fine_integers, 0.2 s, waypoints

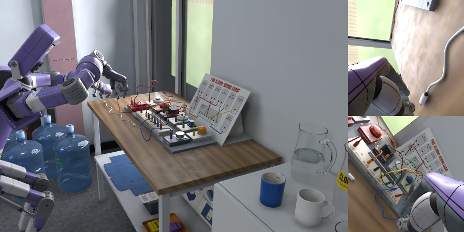R 556 -238 1023, 0 -39 -92, 100 1 -1, 6, tips 15 32 125, 16 62 125, 7 43 74, -10 40 66. L 622 321 848, 0 69 -73, -100 0 0, 6, tips 15 -32 124, 16 -62 126, 6 -44 73, -10 -40 66. Base. Camera 43 -1821 1552, 43 83 -36, 89 -46 1
55590,-23826,102319,19886,20131,-4122,636,1509,3152,12459,1568,6244,12521,660,4333,7390,-976,4008,6572,62247,32082,84812,-17736,17823,7054,601,1490,-3211,12435,1570,-6225,12592,636,-4400,7342,-1007,-3989,6586,0,0,0

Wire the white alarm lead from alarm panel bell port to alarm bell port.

58408,-20498,98607,19149,19358,-5141,656,1505,3161,12459,1562,6238,12521,652,4340,7395,-977,3998,6520,62311,32073,84948,-17704,17508,7399,621,1502,-3187,12439,1561,-6222,12592,635,-4316,7419,-1006,-3989,6596,-18,-13,-4
